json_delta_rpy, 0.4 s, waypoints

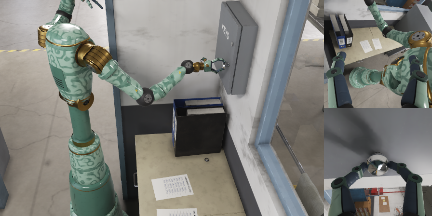R 500 -505 685, 71 -70 0, 0 0 100, 27, tips 0 -19 95, 0 18 96. L 245 67 898, 2 -82 -58, -88 -28 37, 83, tips 0 50 96, 0 -49 97. Camera -790 -1164 1519, 62 49 -61, 63 -78 1

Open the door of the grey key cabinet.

{"right": {"position": {"x": -8.9, "y": 12.1, "z": -0.2}, "rotation": {"roll": 0.1, "pitch": 0.1, "yaw": -0.9}, "grip": 0.14, "thumb": {"thumb_x": 0.0, "thumb_y": 35.5, "thumb_z": -26.5}, "index": {"index_x": 0.0, "index_y": -42.4, "index_z": -43.4}}, "left": {"position": {"x": 1.1, "y": -1.7, "z": -0.1}, "rotation": {"roll": 0.0, "pitch": -0.1, "yaw": 0.0}}}
